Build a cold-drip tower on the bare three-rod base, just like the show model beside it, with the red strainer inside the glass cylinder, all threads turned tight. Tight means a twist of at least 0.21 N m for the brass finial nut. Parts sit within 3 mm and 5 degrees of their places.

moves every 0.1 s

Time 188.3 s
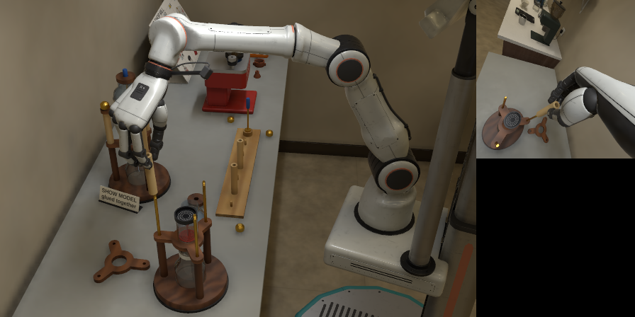C536 R447704533500600500441500420011t521550676i534580678m509583678r485560580l469559572e563660570

hold
R501499501
R501499502
R501499503
hold
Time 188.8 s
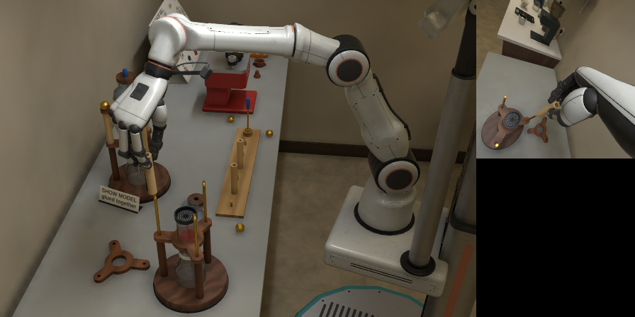C536 R447704534500600500441500420011t521550676i534580678m509583678r485560580l469559572e563660570

R502499501
hold
hold
R503499501
R505500501499499501500
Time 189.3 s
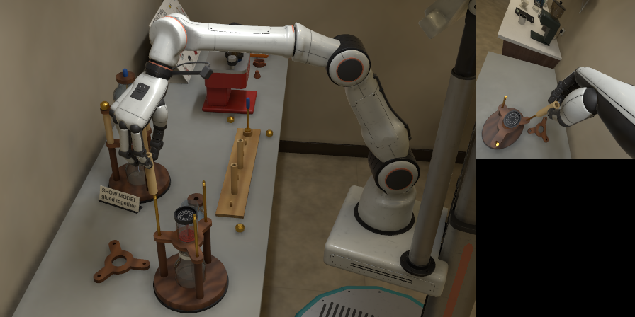C536 R447705534500600500441500419011t521550676i534580678m509583678r485560580l469559572e564660570

R507500502499500503500
R507501501
R505502501499500501500
R502505500
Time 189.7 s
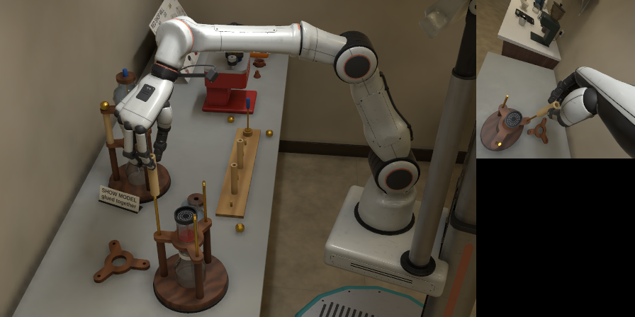C536 R449706534497600498441497419011t521550676i534580678m509583678r485560580l469559572e567658570

R501505501
R502504501
R502503501
hold
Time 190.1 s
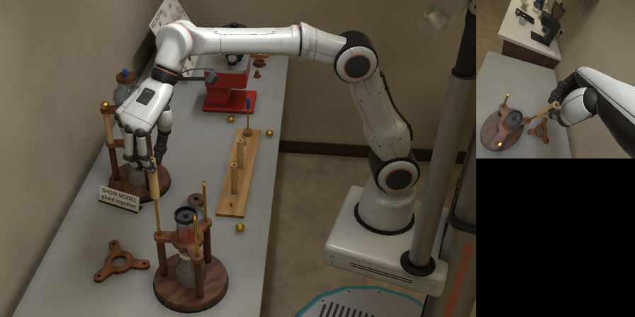C536 R449708534498600498441497419011t521550676i534580678m509583678r485560580l469559572e568658571

hold
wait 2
R501507501
R501518501
R501531500
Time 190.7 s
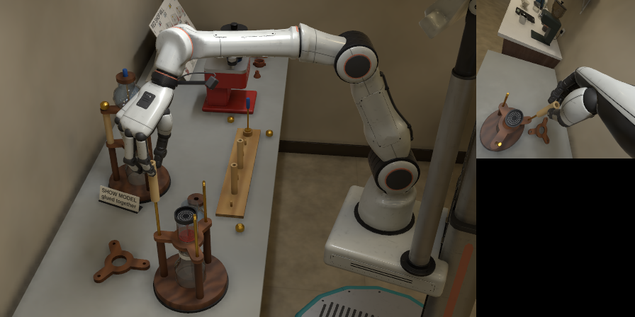C536 R448712534498600498441497419011t521550676i534580678m509583678r485560580l469559572e568658571

R502539500500500501500
R502544501
R502543501
R501535501
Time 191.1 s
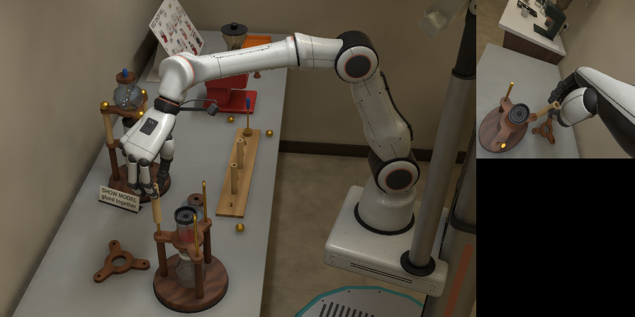C536 R448730534497600498441497419011t521550676i534580678m509583678r485560580l469559572e568658571

R502527501
R502519501
R502513501
Rt503515496r500501499
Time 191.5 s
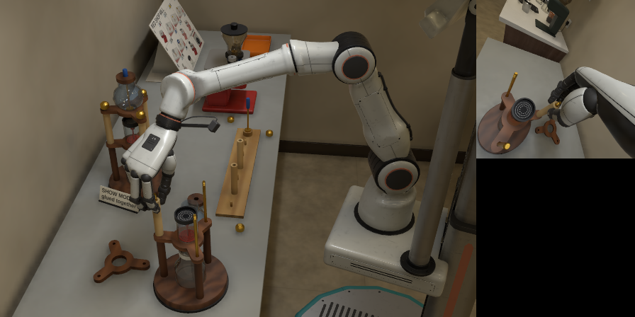C536 R448740534497600498441497419011t521550676i534580678m509583678r485560580l469559572e567658571

R501501500
hold
hold
R502499501t502511497i499495499m499493498
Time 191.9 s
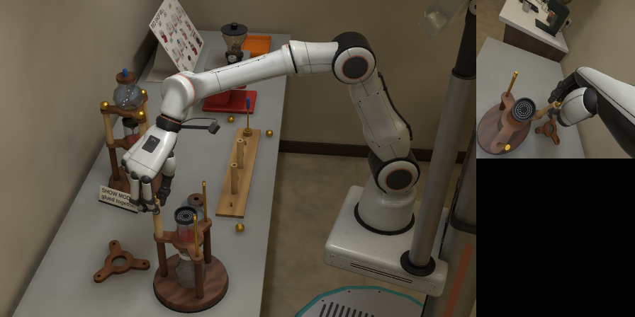C536 R448741534497600498441497419011t521550677i534581678m509583678r486561579l469559572e566658570

R502498501t501504499i500498499m500498499
Rt500499500i500501500m500501500
Rt500499500
Rt500498500i500502500m500502500
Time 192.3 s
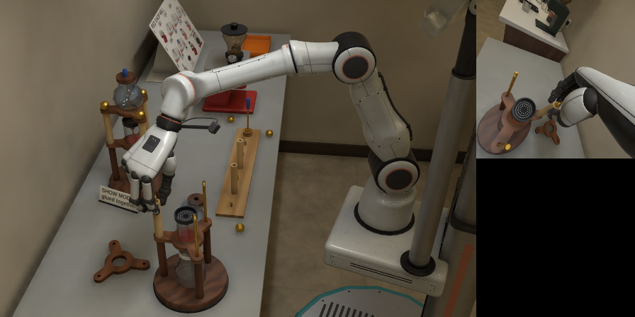C536 R448741534497600498441497419015t521548677i534582678m509585678r486561579l469559572e567658570

Rt500498500i500502500m500502500
Rt500495500i500507500m500506500r500499502l500499502
Rt500493500i500509500m500508500r501496504l500500504
Ri500508500m500506500r500498508l500499505
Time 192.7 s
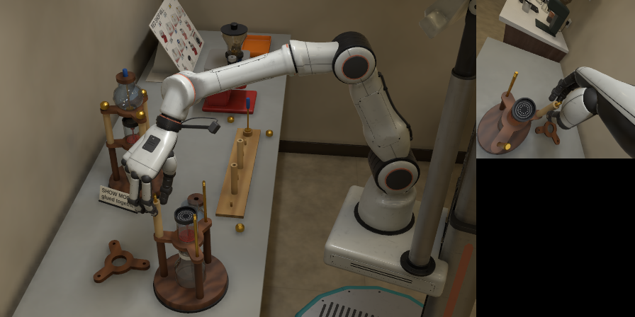C536 R448740534497600498441497419029t521541677i534591678m509592678r486558583l468559575e567658570

Rr500499506l501497508
R501497501r500500504
R501489501r500500503l501500503
R501481501r500500503l501500502
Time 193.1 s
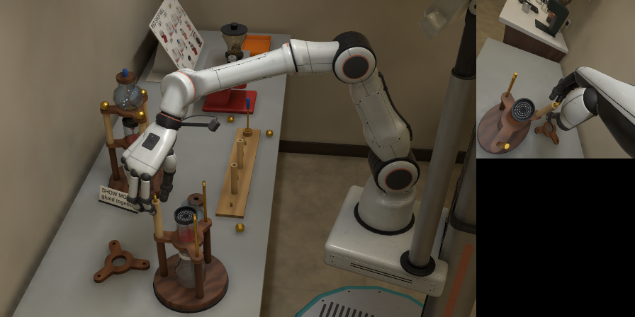C536 R448738534497600498441497419032t521540677i534593678m509593678r486558589l469556582e567658570

R501474500r500500503l501500502
R502472501t500499500i500501500m500501500r500500503
R504472504r500500503l500499501
R507475510501501500500
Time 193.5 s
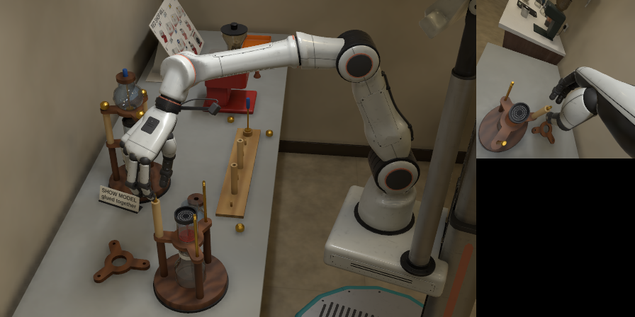C536 R449727535497600498441497419034t521539677i534594678m509594678r486557593l470555584e569657571

R513477522
R520480534501500500500
R524488542
R525496546
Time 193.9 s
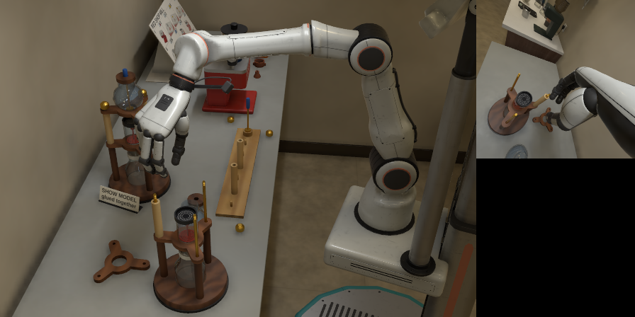C536 R457720550496600499440497420034t521539677i534594678m509594678r486557594l469555584e577654573

R524504547500499498500
R523509547
R522514547
R522516546500500498500
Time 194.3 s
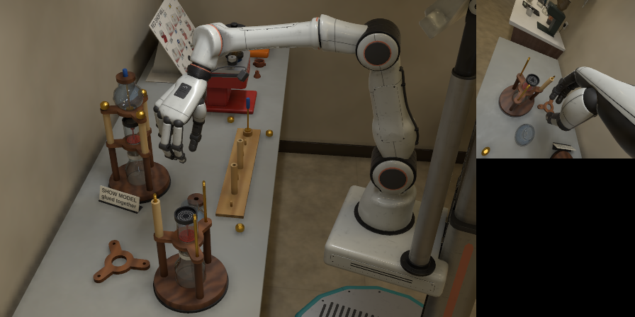C536 R466724570496600499441497419034t521539677i534594678m509594678r486557594l469555584e583653577

R521519546
R520520546501499497500
R519521545
R519522544
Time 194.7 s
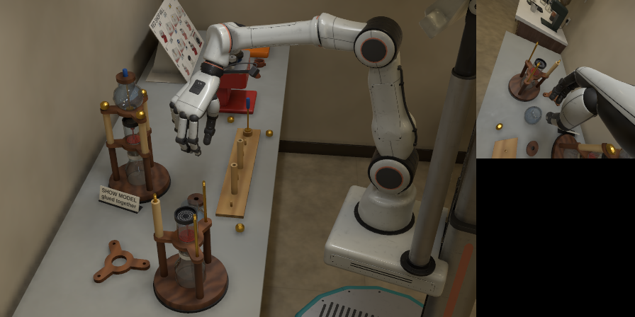C536 R474733590498600499442498419034t521539677i534594678m509594678r486557594l469555584e583653580

R519523545500500498500
R518524545
R518524544
R518524544
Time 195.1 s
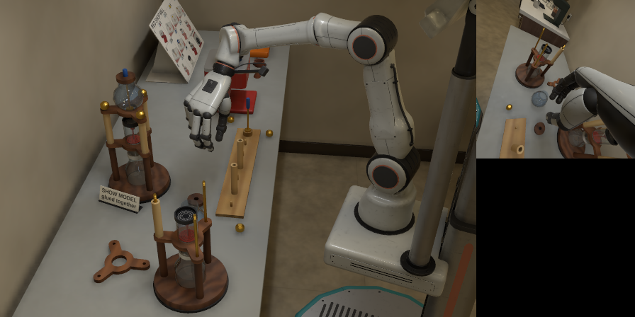C536 R481743609499600498442498419034t521539677i534594678m509594678r486557594l469555584e581654586

R518523544
R517524544
R517523543501500499500
R517524543
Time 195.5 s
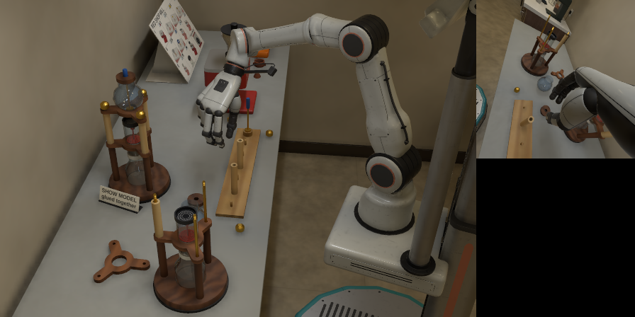C536 R488753628500600498442498419034t521539677i534594678m509594678r486557594l469555584e577657594

R517524544
R516523544
R516522543
R516523543502500500500
